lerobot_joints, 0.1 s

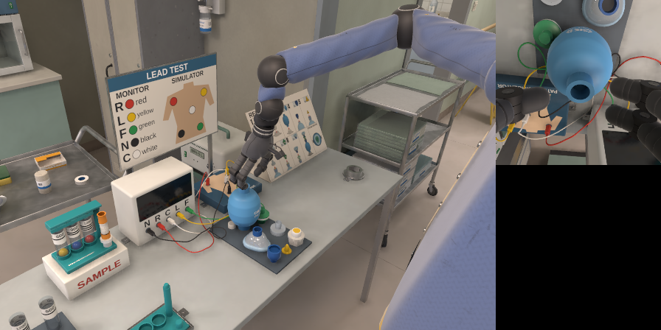R joints 94 38 -105 111 -71 -14 65, 762 -148 210, 23 4 -97, -12 99 1, 56, tips 0 -39 164, 15 40 167, -15 39 167. Torso joints 809. Base. Camera 31 584 862, 61 -61 -50, -69 -72 2
{"j1.pos": 94.4, "j2.pos": 37.5, "j3.pos": -105.1, "j4.pos": 110.8, "j5.pos": -71.2, "j6.pos": -13.6, "j7.pos": 64.8, "grip.pos": 37, "thumb_x.pos": 0.0, "thumb_y.pos": -39.3, "thumb_z.pos": 164.2, "index_x.pos": 15.2, "index_y.pos": 39.7, "index_z.pos": 166.7, "middle_x.pos": -15.2, "middle_y.pos": 39.1, "middle_z.pos": 166.6, "t1.pos": 809.0, "forward.pos": 0.0, "left.pos": 0.0, "turn_left.pos": 0.0}

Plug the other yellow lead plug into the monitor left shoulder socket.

{"j1.pos": 96.7, "j2.pos": 40.4, "j3.pos": -104.2, "j4.pos": 115.3, "j5.pos": -73.7, "j6.pos": -12.9, "j7.pos": 66.0, "grip.pos": 39, "thumb_x.pos": 0.0, "thumb_y.pos": -41.1, "thumb_z.pos": 166.2, "index_x.pos": 15.2, "index_y.pos": 40.5, "index_z.pos": 169.3, "middle_x.pos": -15.2, "middle_y.pos": 40.3, "middle_z.pos": 169.2, "t1.pos": 808.9, "forward.pos": 0.1, "left.pos": 0.1, "turn_left.pos": 0.0}
